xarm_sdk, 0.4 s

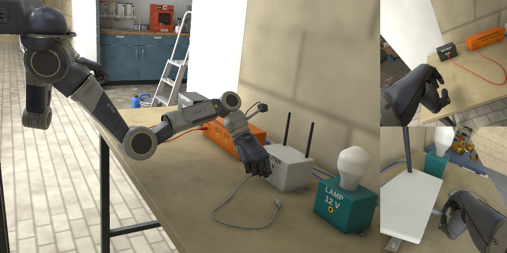R 638 -378 30, 31 -4 -95, -9 -100 1, 0, tips 16 35 107, 19 53 108, 6 45 64, -10 43 57, -22 41 52. L 310 329 153, 22 -33 -92, -97 -9 -21, 5, tips 18 -32 106, 18 -62 108, 6 -43 74, -10 -40 66, -21 -39 59. Base. Camera -1 -1150 499, 43 85 -32, 90 -43 7
right.set_servo_cartesian([638.5, -378.3, 29.6, 179.4, -18.0, -4.9])
right.set_gripper_position(0)
right.move_thumb(15.9, 35.4, 106.5)
right.move_index(19.1, 53.4, 108.4)
right.move_middle(6.1, 44.5, 64.2)
right.move_ring(-10.2, 42.6, 56.7)
right.move_little(-21.8, 41.4, 51.5)
left.set_servo_cartesian([309.9, 329.4, 153.0, -167.3, -19.6, -89.3])
left.set_gripper_position(44)
left.move_thumb(17.9, -32.4, 106.1)
left.move_index(18.0, -61.6, 107.9)
left.move_middle(6.2, -43.1, 74.3)
left.move_ring(-10.1, -40.4, 65.7)
left.move_little(-21.4, -39.0, 59.5)
base.move(0.0, 0.0, 0.0)

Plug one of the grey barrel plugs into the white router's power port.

right.set_servo_cartesian([637.6, -378.4, 28.9, 179.4, -18.0, -4.9])
right.move_thumb(17.6, 38.1, 105.5)
right.move_index(19.2, 51.0, 107.2)
right.move_middle(6.2, 43.8, 68.3)
right.move_ring(-10.3, 41.7, 59.9)
right.move_little(-21.6, 40.2, 54.0)
left.set_servo_cartesian([310.0, 329.3, 153.0, -167.3, -19.6, -89.3])
left.set_gripper_position(45)
left.move_thumb(17.9, -32.5, 106.1)
left.move_index(17.9, -62.2, 107.7)
left.move_middle(6.1, -43.3, 73.8)
left.move_ring(-10.1, -40.4, 65.8)
left.move_little(-21.1, -39.1, 59.5)
base.move(-0.1, 0.0, 0.0)
